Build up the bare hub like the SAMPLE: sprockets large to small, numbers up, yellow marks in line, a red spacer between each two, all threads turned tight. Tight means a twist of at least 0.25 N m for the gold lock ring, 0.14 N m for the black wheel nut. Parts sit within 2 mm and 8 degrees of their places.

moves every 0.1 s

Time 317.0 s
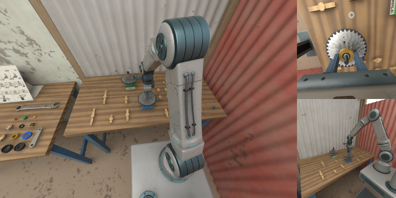C552 R499649372500600500502500600041e518529312 E493552

R500500501500550500500
R500500501500553500500
R500500501500554500500
R501500502500554500500
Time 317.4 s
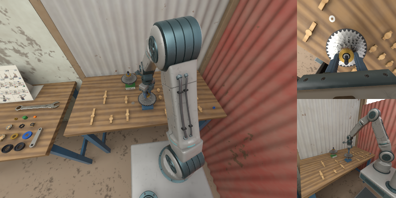C552 R499648372500600500569500573041e513530311 E493552

R501500502500553500500
R501500502501553500500
R501500502501554500500e485502495
R502500503501554500500
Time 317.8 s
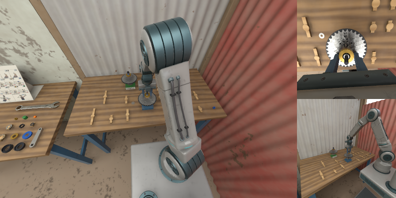C552 R499648372500600499600500505041e508530309 E493552

R503500503500554500500
R501500500500500500500
hold
hold
